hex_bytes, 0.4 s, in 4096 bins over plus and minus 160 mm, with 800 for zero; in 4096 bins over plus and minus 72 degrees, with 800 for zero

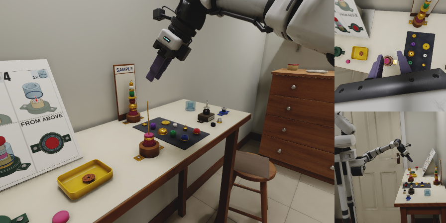R -36 68 515, -53 83 19, 37 2 93, 34. Camera 291, 0 32 95, 100 0 0

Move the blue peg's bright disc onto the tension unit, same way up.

67FC687497747DB8D79E1
